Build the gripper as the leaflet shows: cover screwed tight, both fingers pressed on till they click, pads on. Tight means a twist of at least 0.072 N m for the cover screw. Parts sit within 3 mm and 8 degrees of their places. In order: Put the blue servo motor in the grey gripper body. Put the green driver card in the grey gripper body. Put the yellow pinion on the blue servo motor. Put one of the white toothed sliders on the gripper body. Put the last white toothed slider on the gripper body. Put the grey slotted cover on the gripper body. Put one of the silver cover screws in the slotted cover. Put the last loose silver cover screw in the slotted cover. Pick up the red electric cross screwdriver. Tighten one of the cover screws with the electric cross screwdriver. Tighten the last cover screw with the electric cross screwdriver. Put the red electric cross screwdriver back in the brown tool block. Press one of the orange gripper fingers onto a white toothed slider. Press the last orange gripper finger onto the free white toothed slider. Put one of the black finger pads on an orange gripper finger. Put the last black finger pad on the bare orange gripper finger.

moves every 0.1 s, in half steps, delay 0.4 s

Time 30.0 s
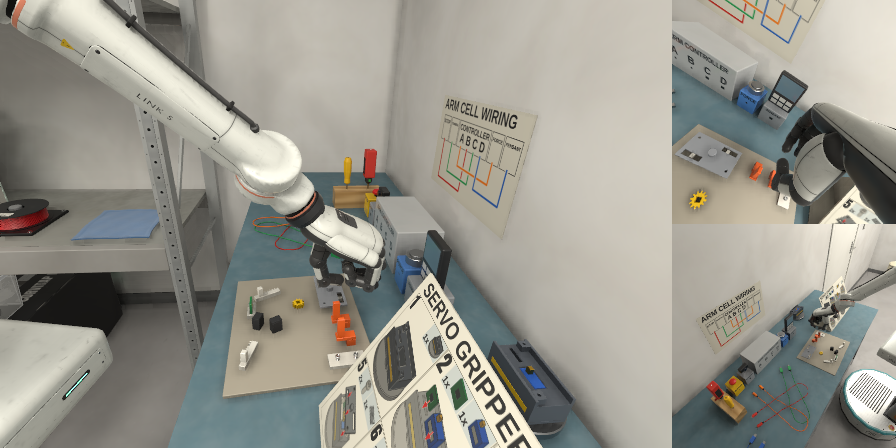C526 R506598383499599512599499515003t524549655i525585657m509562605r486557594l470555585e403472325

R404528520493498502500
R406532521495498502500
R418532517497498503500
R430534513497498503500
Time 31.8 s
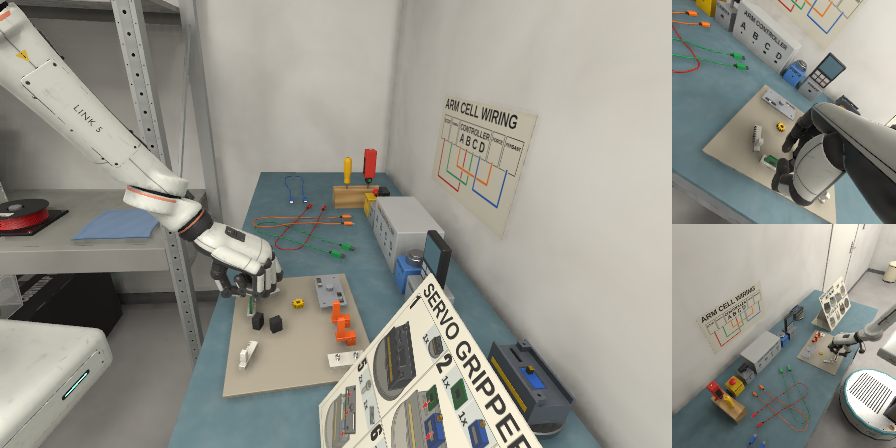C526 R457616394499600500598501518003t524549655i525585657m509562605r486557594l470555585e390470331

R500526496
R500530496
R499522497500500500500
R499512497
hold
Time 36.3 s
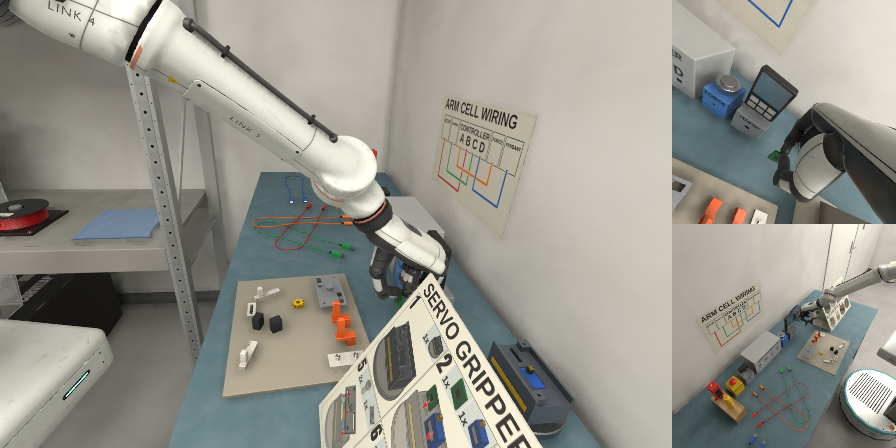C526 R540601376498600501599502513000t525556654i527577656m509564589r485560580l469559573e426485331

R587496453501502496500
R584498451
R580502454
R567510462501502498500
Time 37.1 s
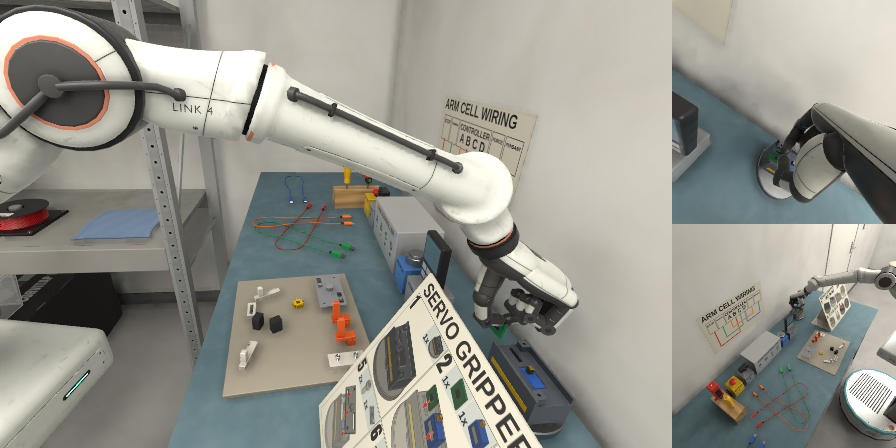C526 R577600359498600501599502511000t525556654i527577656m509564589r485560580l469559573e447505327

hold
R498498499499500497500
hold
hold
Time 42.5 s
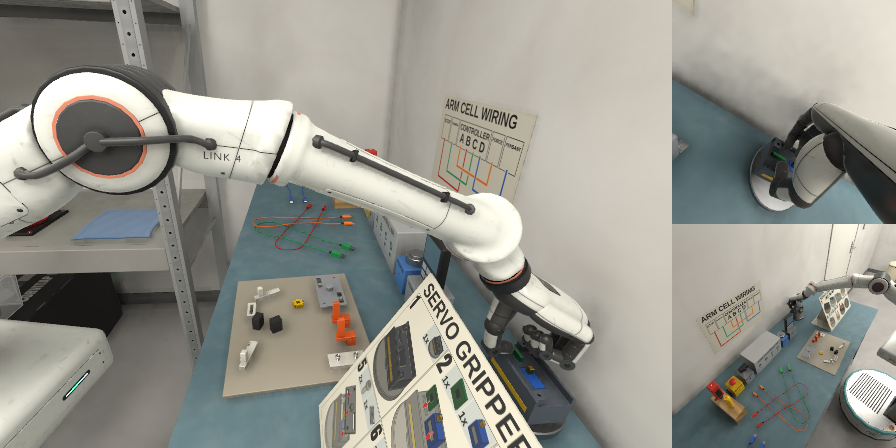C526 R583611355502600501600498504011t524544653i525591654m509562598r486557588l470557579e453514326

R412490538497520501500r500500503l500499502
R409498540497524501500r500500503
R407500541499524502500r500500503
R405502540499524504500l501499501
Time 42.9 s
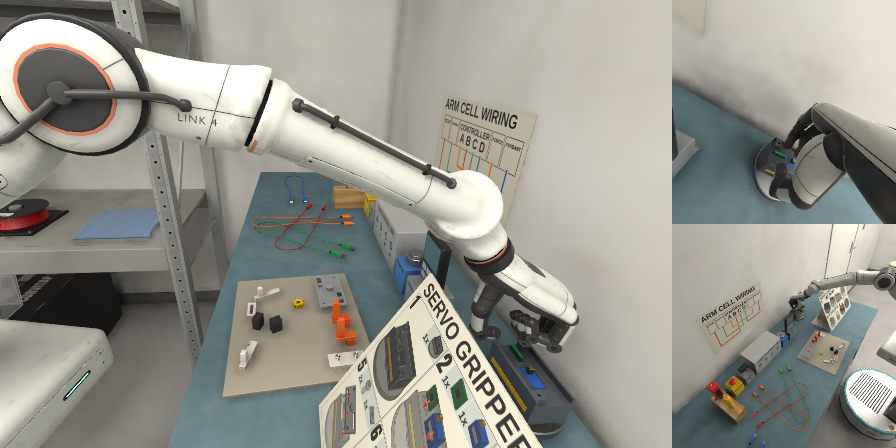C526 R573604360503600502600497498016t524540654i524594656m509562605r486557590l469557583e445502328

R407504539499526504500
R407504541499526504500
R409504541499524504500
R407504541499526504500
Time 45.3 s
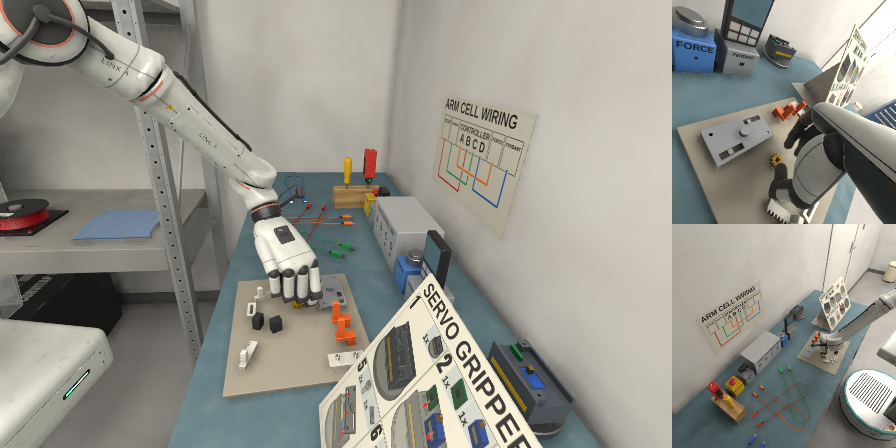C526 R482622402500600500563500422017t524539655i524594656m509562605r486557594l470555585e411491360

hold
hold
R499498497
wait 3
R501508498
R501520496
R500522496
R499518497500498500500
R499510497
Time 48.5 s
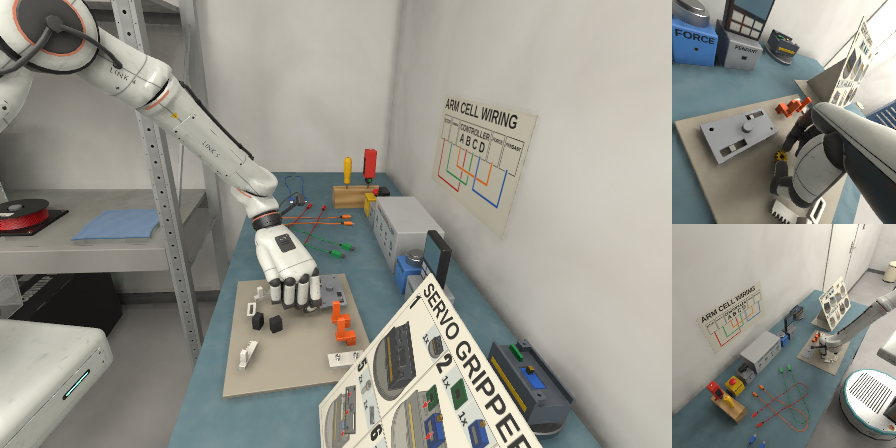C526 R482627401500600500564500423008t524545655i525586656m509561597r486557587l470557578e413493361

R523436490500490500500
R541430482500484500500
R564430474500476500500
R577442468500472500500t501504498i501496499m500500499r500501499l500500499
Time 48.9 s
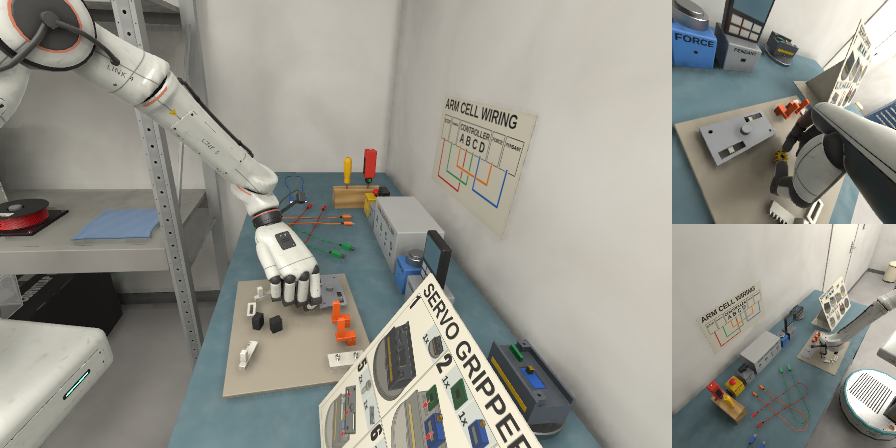C526 R482624401500600500564500423008t524544655i525586657m509562595r486559585l470558577e412492361

R589450464500468500500t501505498m500501498r500501497l500501498
R594460464499466497500i501495498m500501496l500501497
R596468463499468497500t501506497r500501497
R597472461501468498500t501507497i501494497m500500497r500501497l500501498
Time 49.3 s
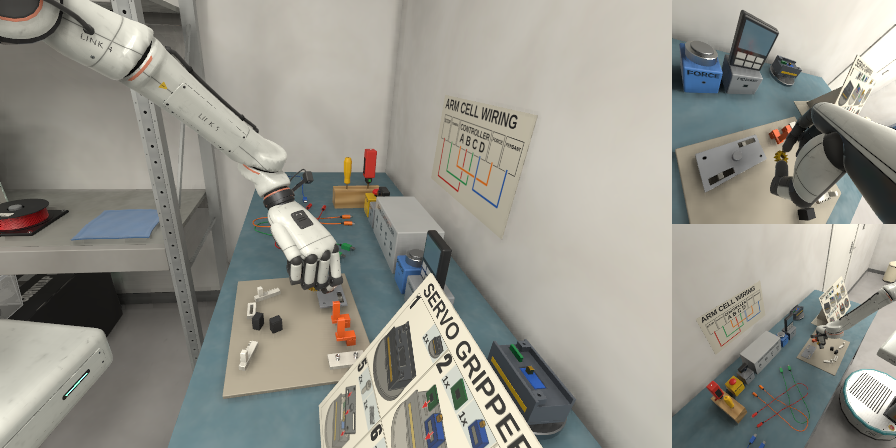C526 R493610397499600500574501433008t524544655i525586657m509562595r486559585l469558577e411485353

R597476461501468496500
R598478459501468496500
R597482456501468496500m500501499r500501499
R599484455501468496500
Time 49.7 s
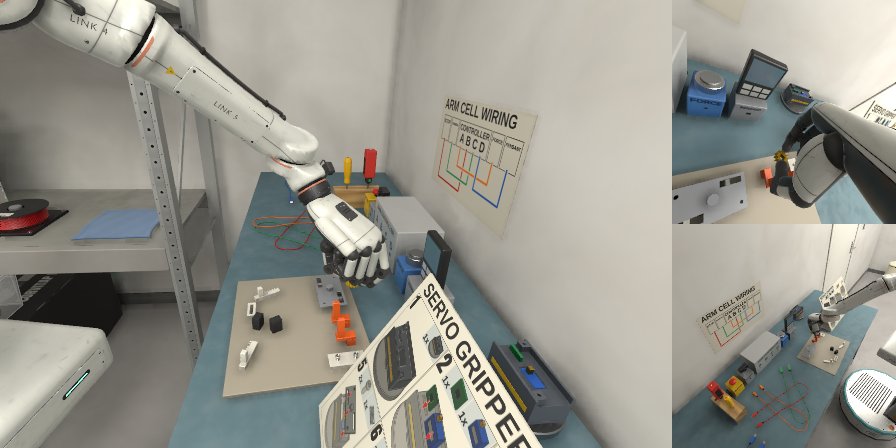C526 R514602389498600499589501454009t525545655i525586657m509564591r486560581l469559574e415483344

R596488452503468497500
R592488452503468497500
R575492456501474496500
R554496465501482496500
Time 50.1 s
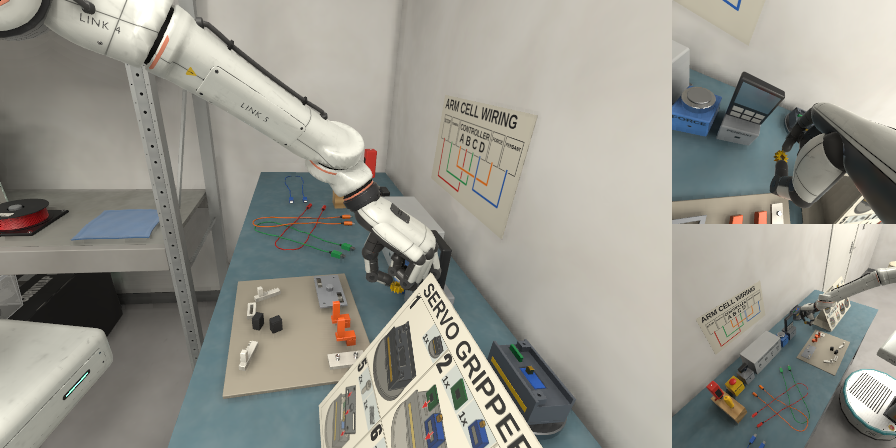C526 R536598381499600499597501477009t525545655i526586657m509564589r486561580l468560573e422485338

R544498470503484497500
R544500470503484497500
R542504469503486499500
R541504467501484498500
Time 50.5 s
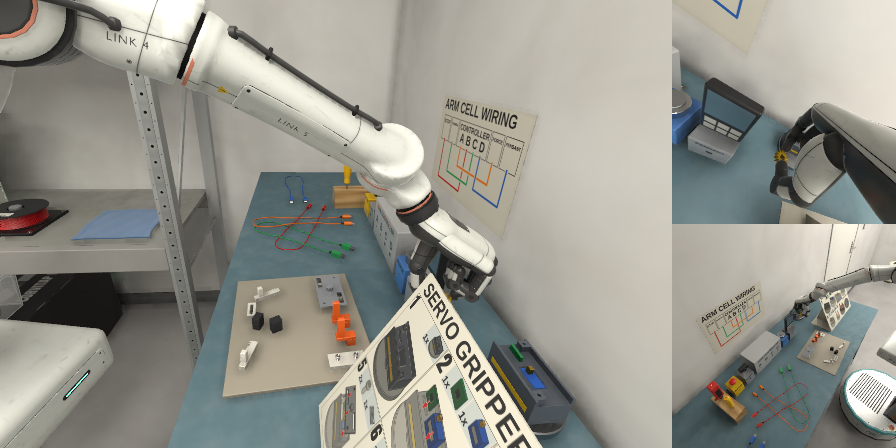C526 R555596371499600499600501500009t525545655i526586657m509564589r486561580l468560573e434491331

R539506466501484498500
R542506465503484499500
R553514452503478499500
R562522441503476499500
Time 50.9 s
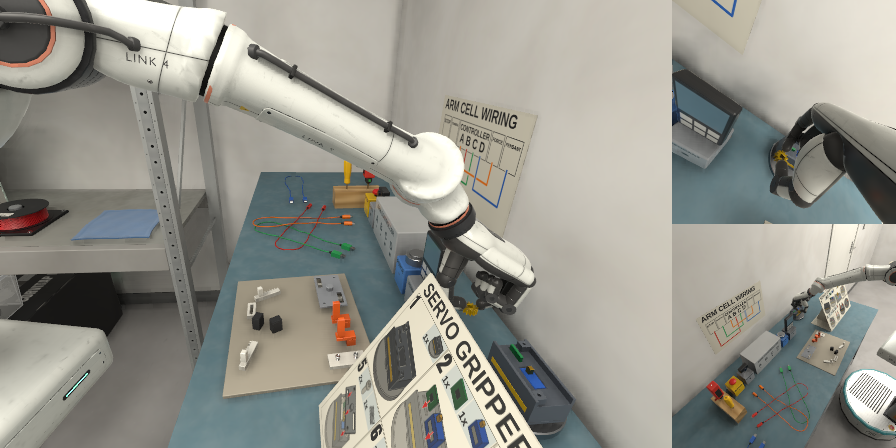C526 R564597365500600500599501511009t525545655i526586657m509564589r486561580l468560573e438495329

R559528442503482499500
R547530456503488499500
R527530474
R511526487
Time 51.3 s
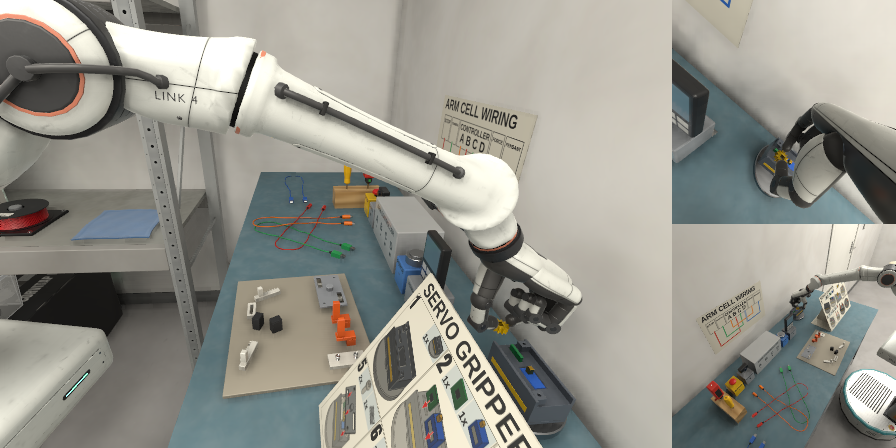C526 R575599355500600499597500526009t525545655i526586657m509564589r486561580l468560573e446502324

R504514495
R499506497501500498500t500505498l501500499
Rt500503499i500496498l501500500
R498498499501500498500i500497498m500499502r500499502l501499502
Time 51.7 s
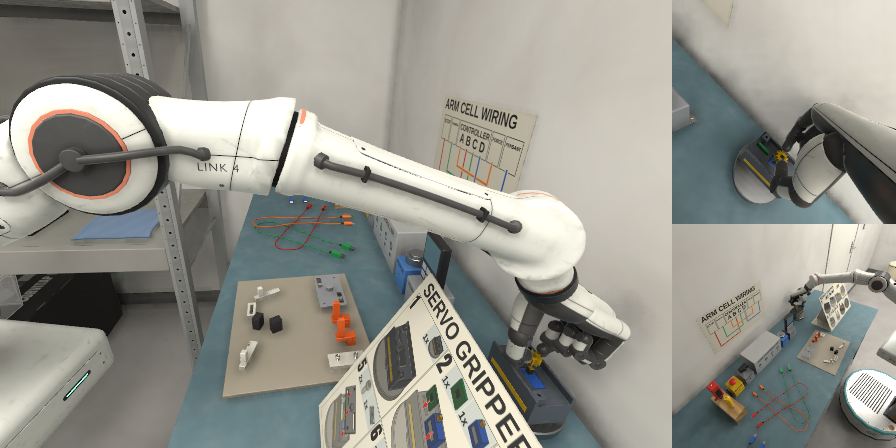C526 R584606347499600500594501533009t525545655i526586657m509564589r486561580l468560573e455516319

Rm500499504r500499503
Rm500499504r500499503l501498503
Rm500499503r499499502
R496500499503498497500
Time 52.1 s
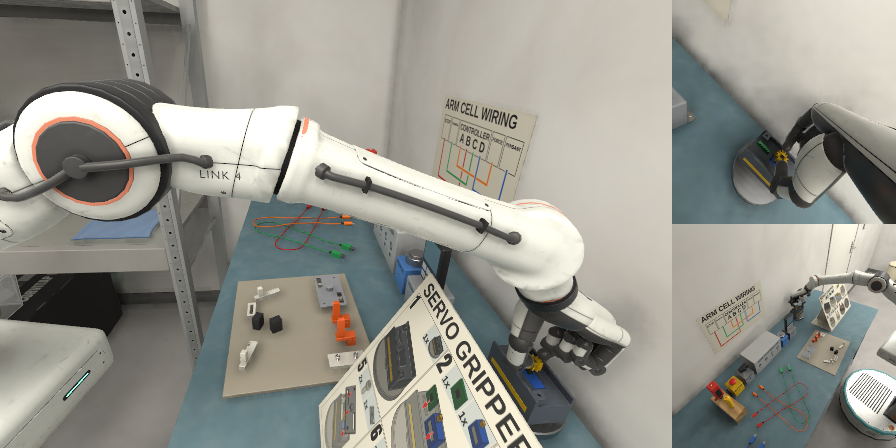C526 R585607347500600500594500533009t525544655i525586657m509564589r486561579l469560572e456517319

R497502497504494495500
R498502495503496497500m500500501r500500501l501500501
R499502497
R498504499
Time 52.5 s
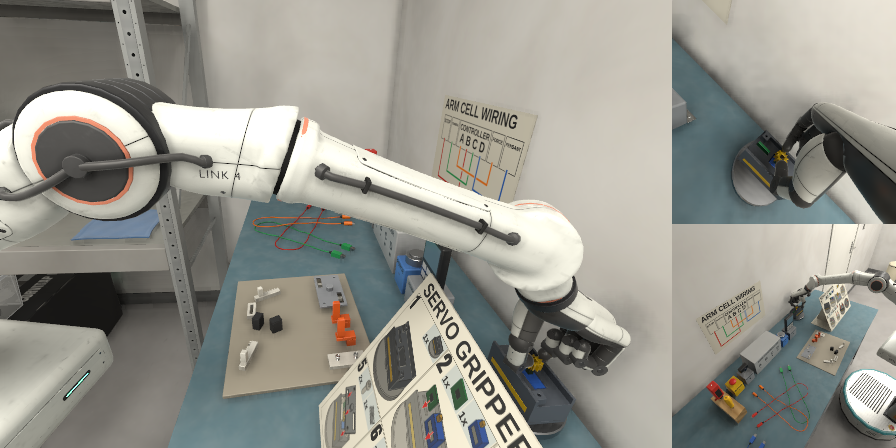C526 R585607347501600501594499534008t525544655i525586657m509563594r486559583l469557576e455517319

R498506499
R496506499
R496506499
hold
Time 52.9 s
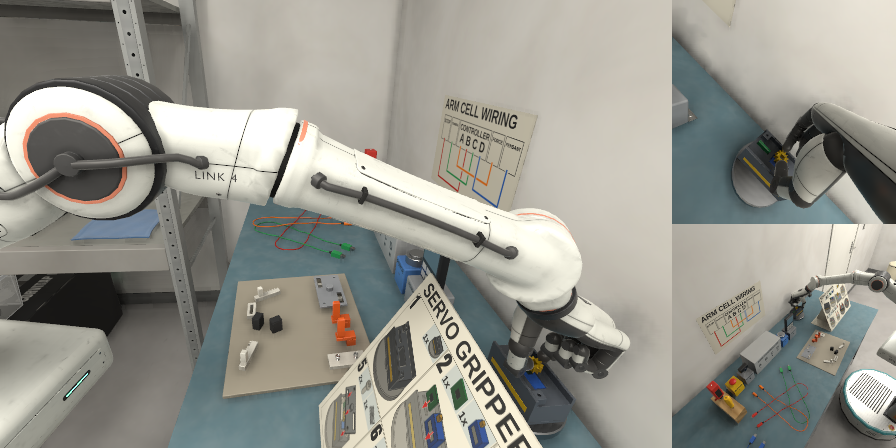C526 R585609347503600503593497536008t525544655i525586657m509563595r486559584l470557576e455516318

hold
hold
hold
R499498497
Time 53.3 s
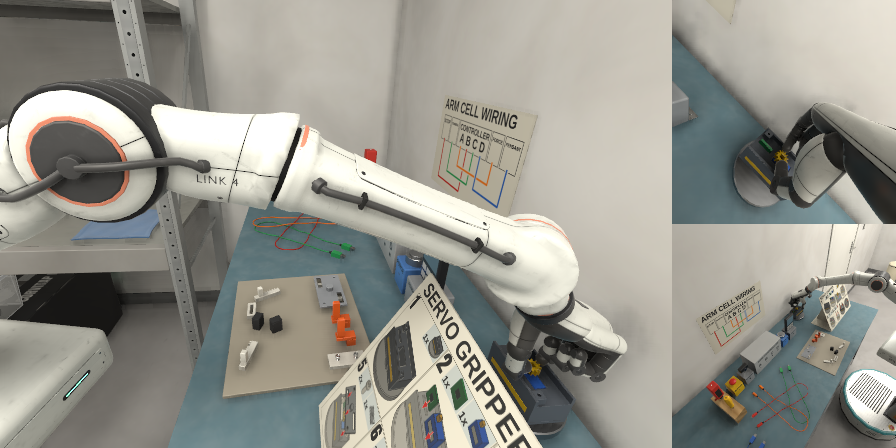C526 R585610347502600503593497536008t525544655i525586656m509563595r486559584l470557577e456517318

Rt500502499i500498499
Rt500501500i500500501
Rt500499500i500501500
Rt500498500i500502500
Rt500497500i500503499
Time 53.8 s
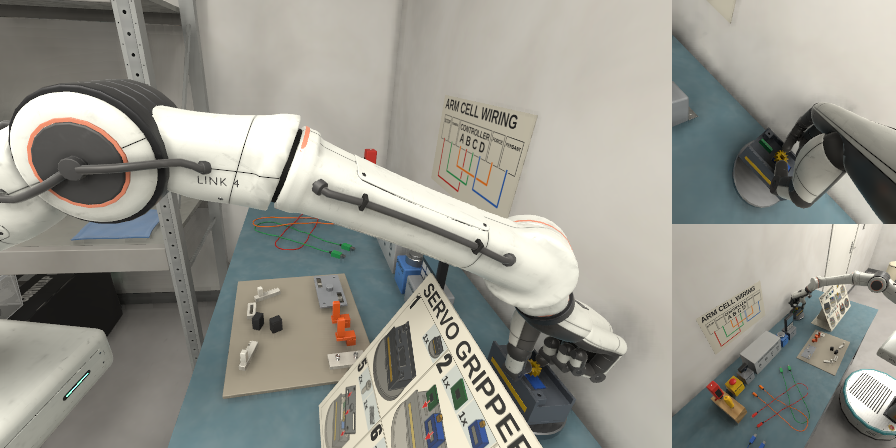C526 R585610347502600503593497536008t525544655i525586656m509563595r486559584l470557577e456517318

Rt500497500i499505500m500499504r500500503l500499502
Rt500499500m500499507r500498506l501498504
Rm500500508r500498507l501497504
Rm499500506r500498505l501498504
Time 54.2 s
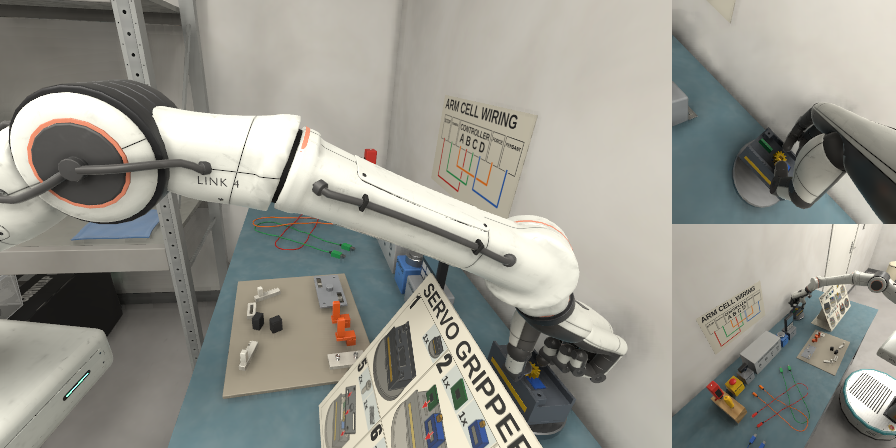C526 R585610347503600503593497536010t525543655i525587657m509563595r486559584l470557577e456517318

Rr500500503l500500503
Rm500500502r500500502
Rr500500502l500501502
R496484500
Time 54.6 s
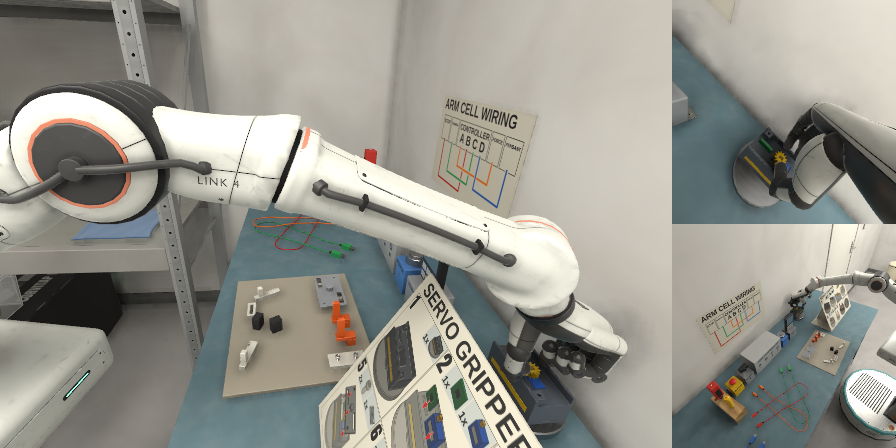C526 R585610347503600503593497536014t525542655i524592657m509562602r486557591l470555581e456517318

R493464502
R477448510499502497500
R452444524497504497500
R432448538494506498500
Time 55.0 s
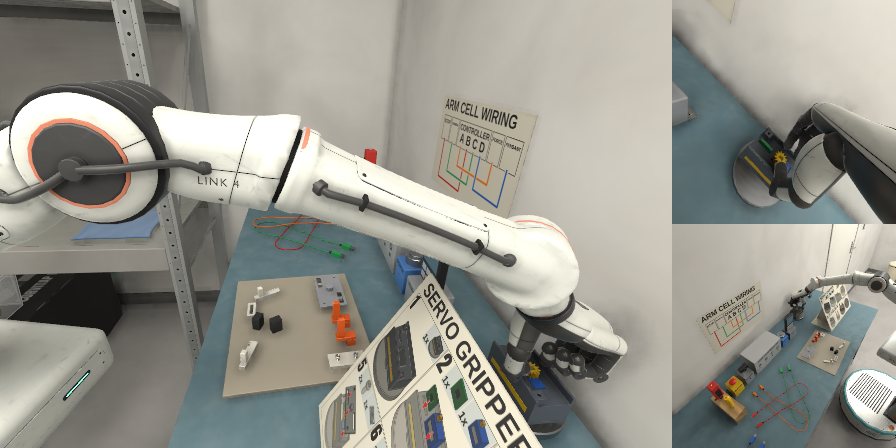C526 R585610347502600503593497536014t525542655i524592657m509562605r486557593l469555584e456517318

R418452545493510497500
R421462542490512498500
R437472533490510498500
R449482525492508499500
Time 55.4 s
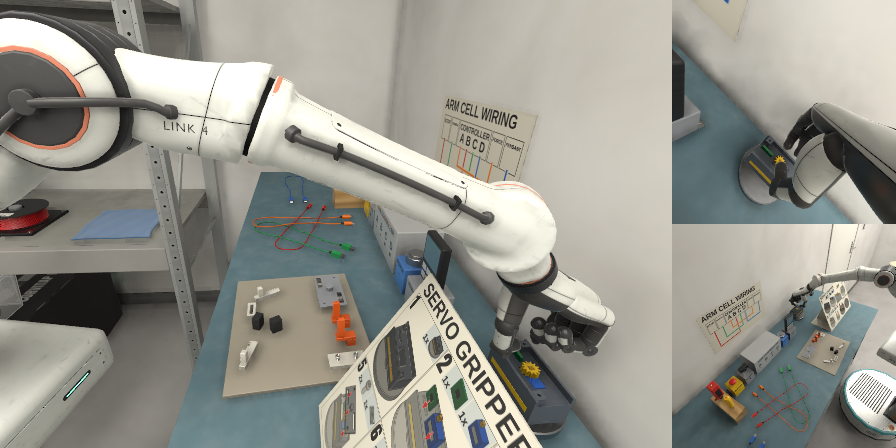C526 R578600351505600501594495534014t525542655i524592657m509562605r486557594l469555584e450507319

R453484522494508500500
R450486519494508500500
R448488516494506500500
R449490514494506500500
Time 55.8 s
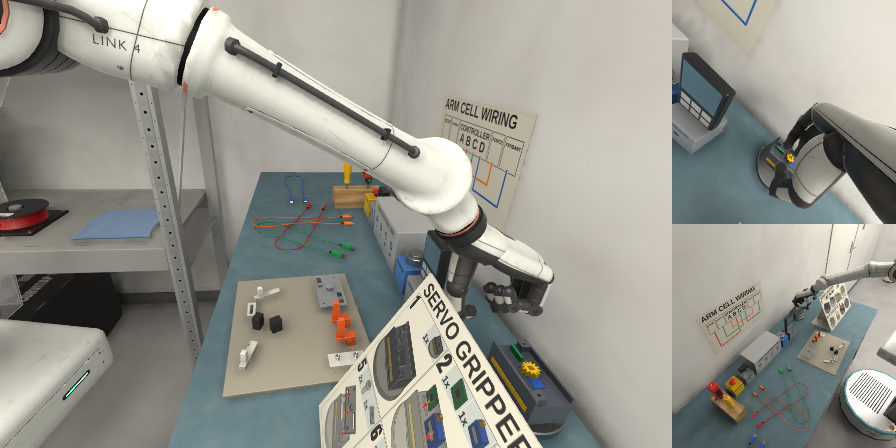C526 R564593359508600495596494526014t525542655i524592657m509562605r486557594l469555584e436491324

R447492514492508499500
R432496514492510499500
R411500514490512498500
R399504512488514497500
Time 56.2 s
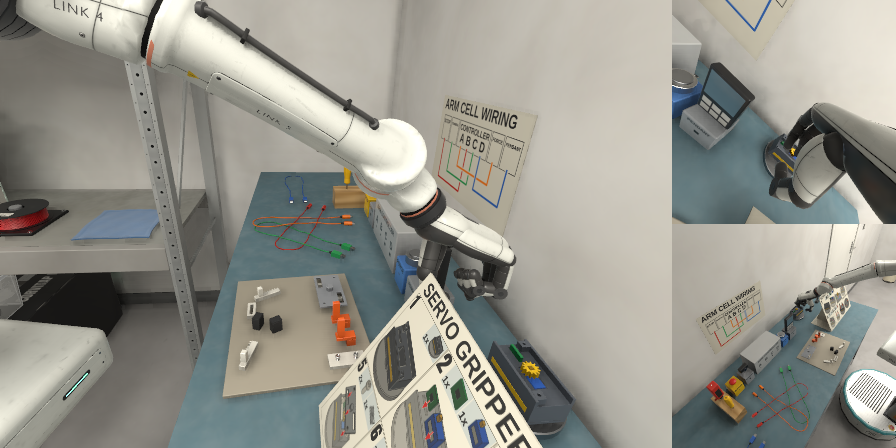C526 R553590363509599491597493521014t525542655i524592657m509562605r486557594l469555584e428485326

R392510507486514497500
R392518501486516499500
R394522495487516501500
R396528491487516501500
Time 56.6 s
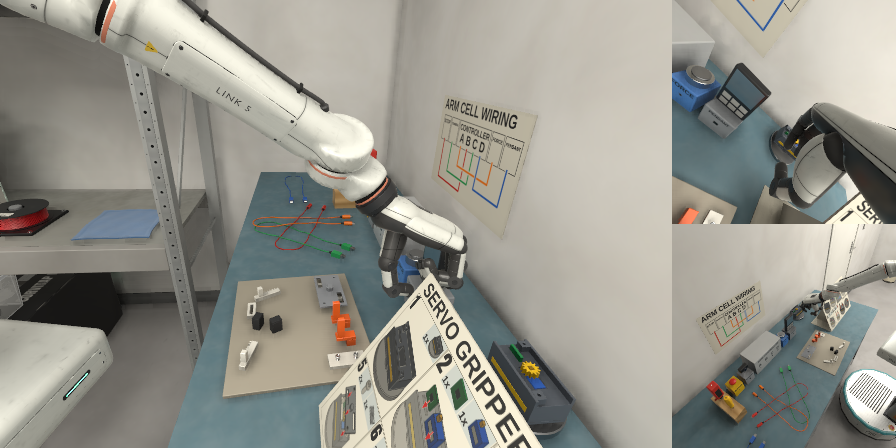C526 R534590367510598483599492513014t525542655i524592657m509562605r486557594l469555584e415477328

R397530488487514501500
R398532486487514501500
R396534485487516501500
R401536485486516503500
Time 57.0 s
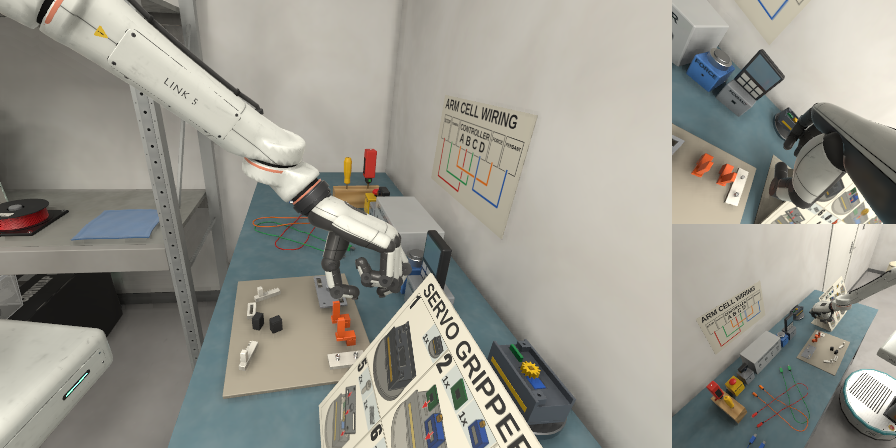C526 R514594366510596474599490504014t525542655i524592657m509562605r486557594l469555584e406473329

R401538485486516503500
R401538485488514504500
R403540485488514504500
R413540485490512503500
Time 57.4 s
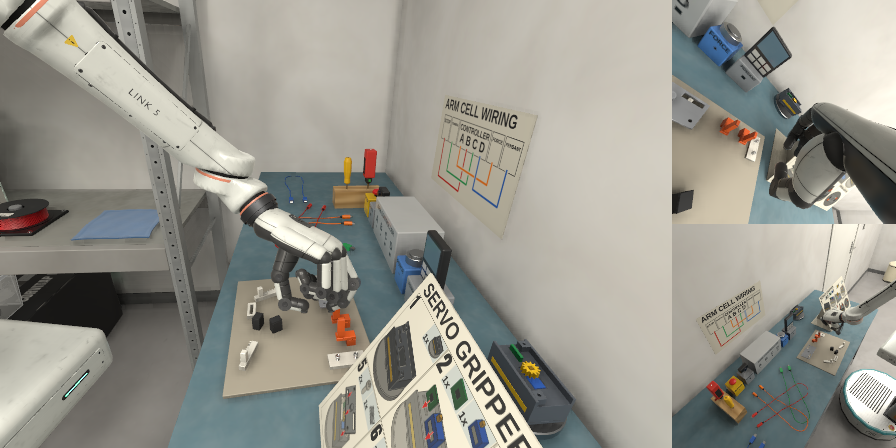C526 R492600363508593465599489494014t525542655i524592657m509562605r486557594l469555584e399472331

R428540487492508503500
R449536488
R471534493
R484526496
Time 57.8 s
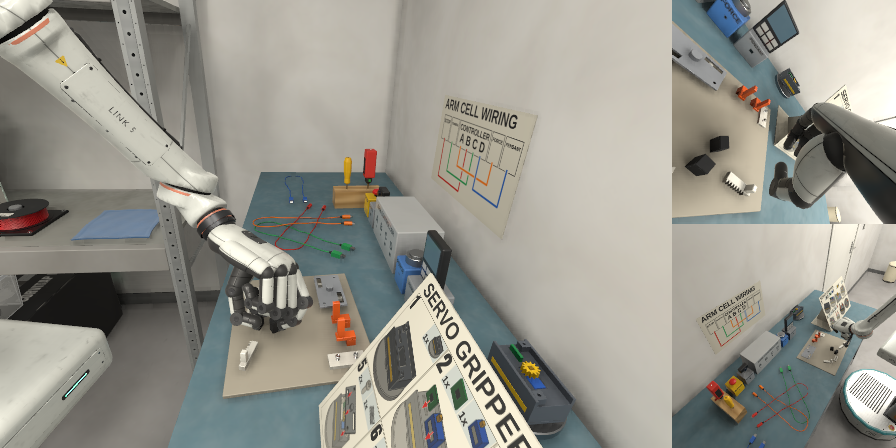C526 R471608360505590456598487485014t525542655i524592657m509562605r486557594l469555584e396472335

hold
R497502497
R499500497
hold
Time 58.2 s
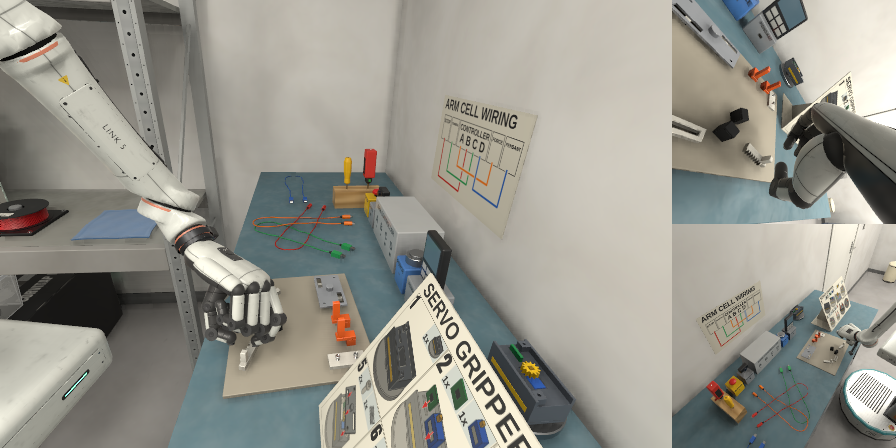C526 R462616358503588453598488483014t525542655i524592657m509562605r486557594l469555584e396474341

hold
R501514498t500501499i500499499
R501530496t500503499i501496499m500500498r500500498l501500499
R501534496500502500500t500501500i500499500m500500501r500501500l501500500
R499528497t500502499i500498499m500500499r500500499l501500499
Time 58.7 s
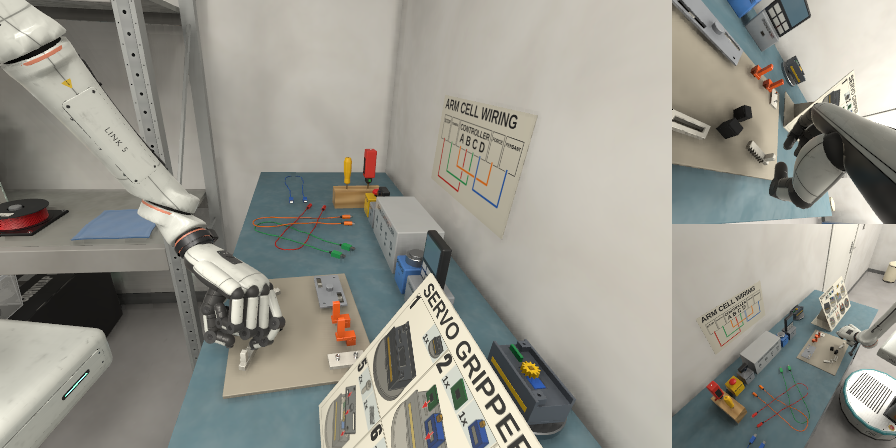C526 R461617358502589454598489483014t525542655i524592657m509562605r486557594l469555584e396474341

R499516497t500500501i500500501m499500502r500500501l500500501
Rt500501500i500498500m499500500r500499500
Rt500502499i501496499m500500498r500500497l500501498
Rt499500500i500499500m500501501r500501500l500500501
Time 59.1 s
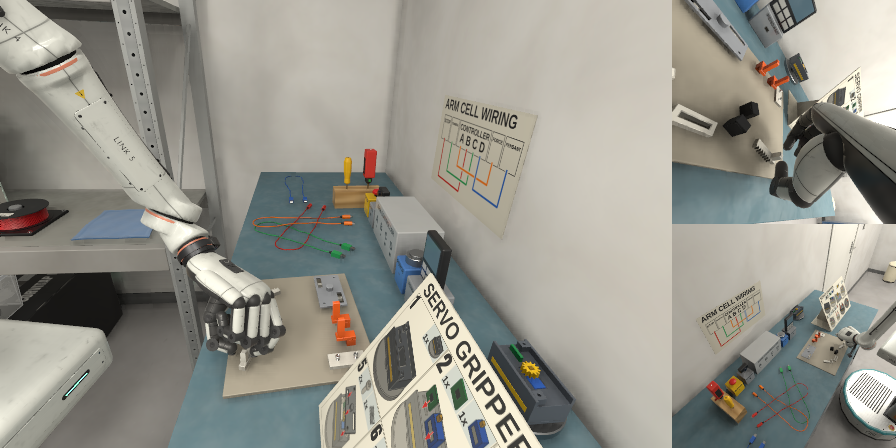C526 R462622357502588453598489482011t525544654i525590656m509562604r486557593l470555584e399477345

Rt500502500i500498500r500500501l500500501
Rt500503501i500496501r500500502
Rm500500501
Rt500504500i501495500
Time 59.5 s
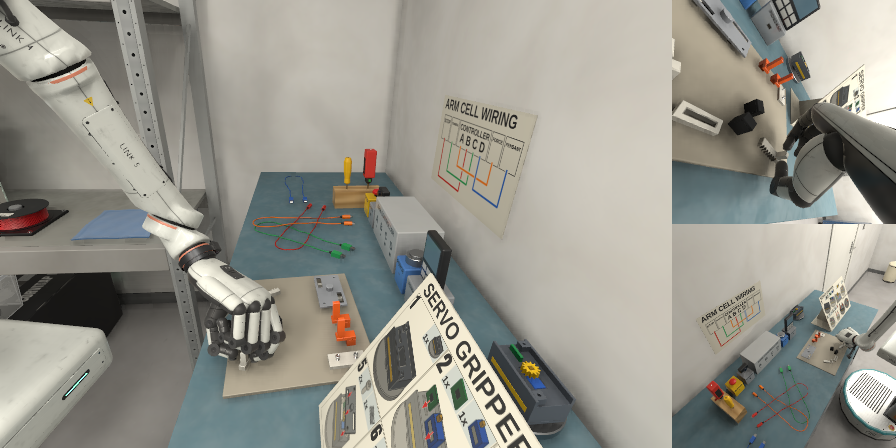C526 R462624357502588453598489482009t525544654i525589656m509561604r486557593l470555584e400478347

Rt500503500i501495500
Rt500503500i501495500
Rt500503500i500495500
Rt500504500i500495500
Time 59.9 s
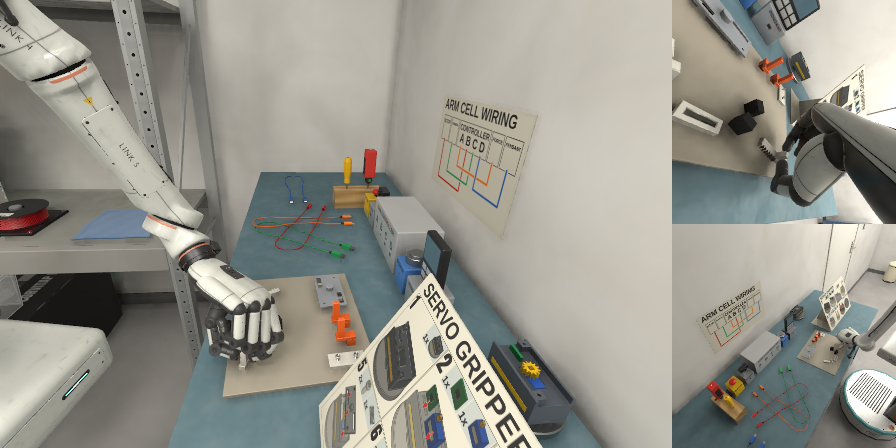C526 R462624357502589453598489482005t525547655i525585657m509562605r486557594l469555585e400478347

Rt500499499i500499499
Rt500501499i500497498m500500498r500500498l501500498
Rt501504498i501495497m500499495r500500496l501501496
Rt501505498r500500496
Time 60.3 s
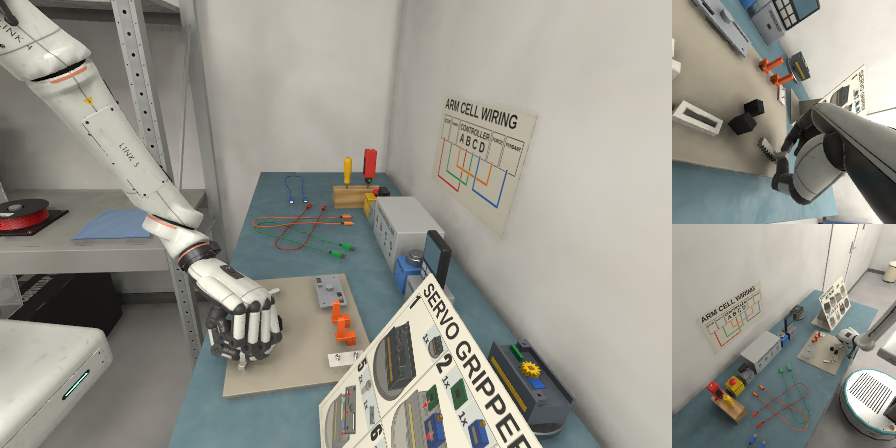C526 R462624357502589453598489482000t525550655i526580657m509562606r486557594l469555585e400478347

Rt501506498i501495498m500500495r500500496l501501496
Rm500500495r500500496l501501496
Rr500500496
Rm500500496r500501496l500501497
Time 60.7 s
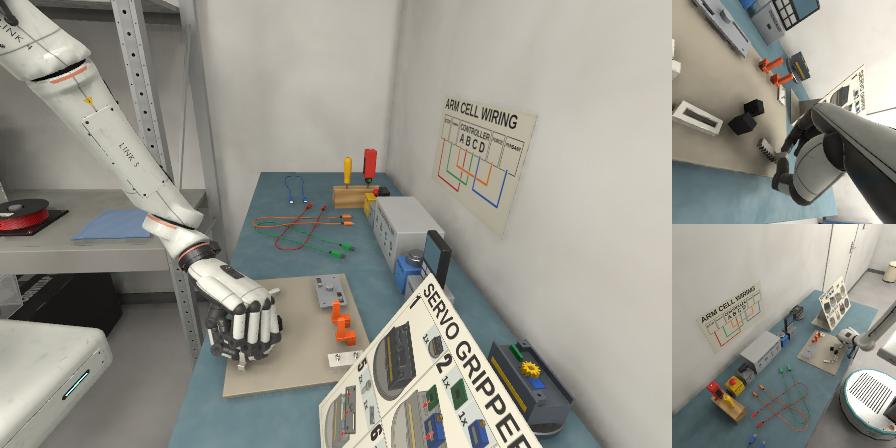C526 R462624357502589453598489482000t524550654i526578656m509562603r486557592l470556583e400478347

Rm500500496r500501496l500501497
R501496498
R508482501m500500496r499501496l500501497
R520464504
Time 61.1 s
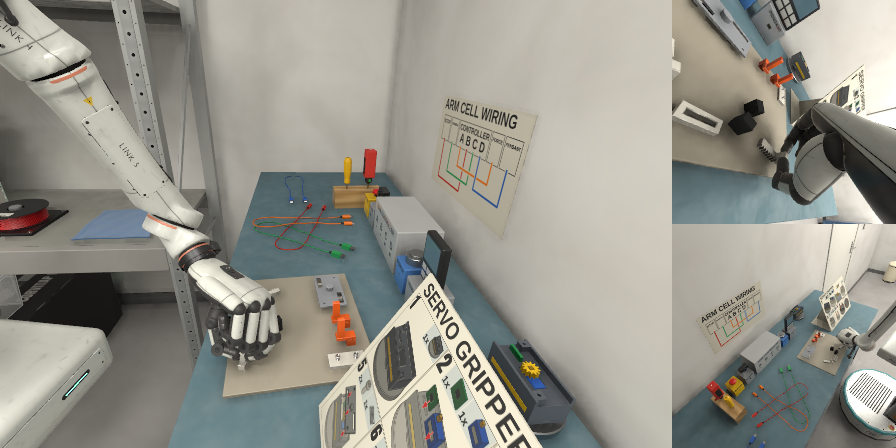C526 R462624357502588453598489482000t525551654i526578657m509561597r486557587l470557578e400478347

R541454510500498500500m500501497r499502498l500501498
R562452516
R577452522500496500500m500502498r500502499
R586452523500494500500
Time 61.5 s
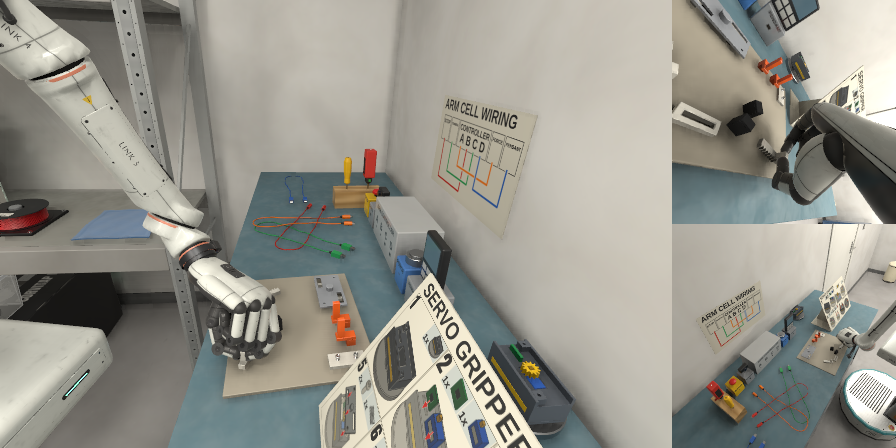C526 R462623357502588453598489482000t525551654i526578657m509561593r486558582l470558575e400477346

R586454523501494498500
R589454524501494498500
R588458522501494498500
R591460521501492496500
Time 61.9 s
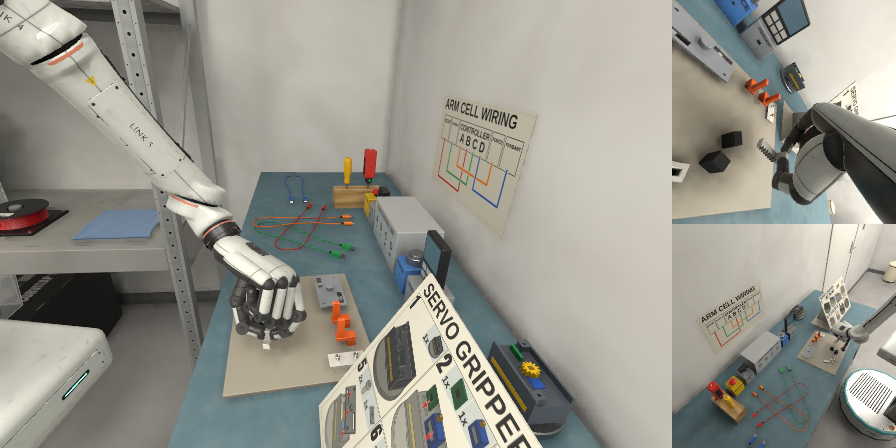C526 R475612361502589454598489484000t525551654i526578657m509563590r486560580l469559573e401476341

R592462517501492496500
R596462514501492496500
R594468507501494498500
R596472501501494498500
